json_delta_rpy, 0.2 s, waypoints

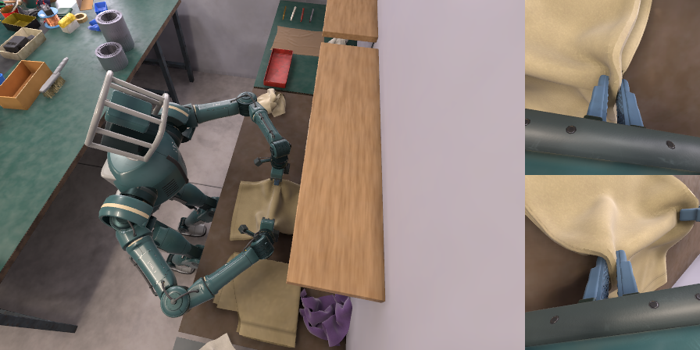R 506 -84 860, 0 67 -74, -1 74 67, 11. L 504 120 864, 0 -8 -100, -1 100 -8, 12. Base. Camera 562 -510 1929, -10 52 -85, 98 19 0

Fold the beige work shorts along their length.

{"right": {"position": {"x": 0.2, "y": -0.2, "z": 0.2}, "rotation": {"roll": -0.6, "pitch": -0.3, "yaw": -0.1}, "grip": 0.05}, "left": {"position": {"x": -0.1, "y": 12.2, "z": 1.3}, "rotation": {"roll": -0.7, "pitch": 0.4, "yaw": 0.0}, "grip": 0.46}, "base": {"forward": 0.1, "left": -0.1, "turn_left": 0.0}}
